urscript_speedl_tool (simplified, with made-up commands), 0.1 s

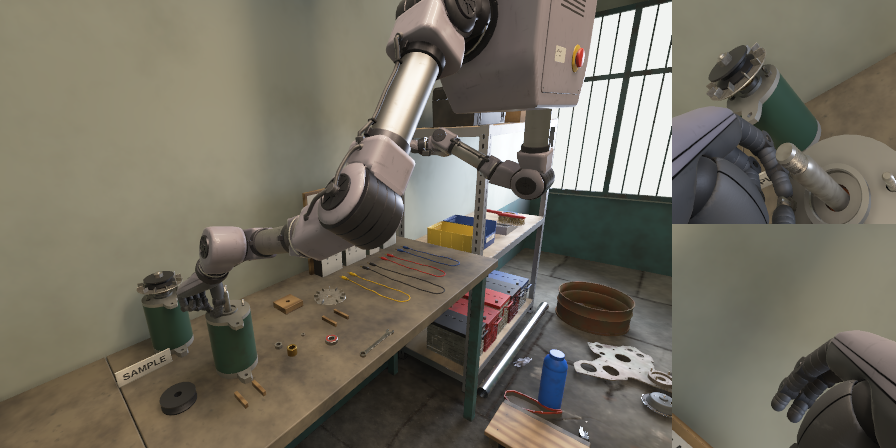R 181 128 1268, -68 65 35, -57 -76 30, 36, tips 15 22 124, 23 73 126, 5 73 125, -11 40 66, -27 38 59. L -312 402 657, 0 100 0, 84 0 -55, 0, tips 15 -36 108, 22 -56 109, 5 -44 71, -11 -40 63, -27 -38 57. Base. Camera 556, -2 29 96, 100 6 0

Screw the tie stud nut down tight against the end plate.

right: speedl(in_tool([0.000, 0.000, 0.000, 0.00, 0.00, 0.00]), a=5)
right: rq_move(159)
right: set_thumb([0.000, 0.000, 0.000])
right: set_index([0.000, 0.000, 0.000])
right: set_middle([0.000, 0.000, 0.000])
right: set_ring([0.000, 0.000, 0.000])
right: set_little([0.000, 0.000, 0.000])
left: speedl(in_tool([0.001, 0.000, 0.005, -0.05, 0.00, 1.49]), a=5)
left: rq_move(255)
left: set_thumb([0.000, -0.011, -0.002])
left: set_index([0.000, 0.000, 0.000])
left: set_middle([0.000, 0.000, -0.010])
left: set_ring([0.000, -0.010, -0.014])
left: set_little([0.000, -0.006, -0.011])
set_base([0.000, 0.000, 0.00])
